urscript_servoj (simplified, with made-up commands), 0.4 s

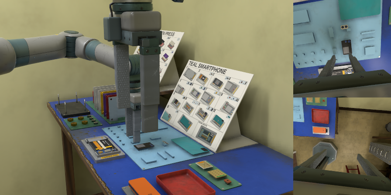R joints -11 123 34 127 -52 85 -131, 389 -349 1118, 0 0 -100, 0 -100 0, 128. L joints 93 44 -101 111 89 -81 72, 564 218 846, -1 0 -100, 8 -100 0, 55. Torso joints 632. Base. Camera 219 -871 1285, 33 91 -25, 94 -35 -2
right: servoj([-0.1967, 2.1520, 0.6005, 2.2242, -0.9112, 1.4815, -2.2825])
right: rq_move(0)
left: servoj([1.6259, 0.7607, -1.7610, 1.9305, 1.5610, -1.4163, 1.2485])
left: rq_move(146)
set_torso([0.632])
set_base([0.000, 0.000, 0.0000])

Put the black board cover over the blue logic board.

right: servoj([-0.1953, 2.1509, 0.6005, 2.2251, -0.9105, 1.4819, -2.2819])
left: servoj([1.5907, 0.6783, -1.7552, 1.8142, 1.5429, -1.3965, 1.2201])
set_base([0.000, 0.000, 0.0001])
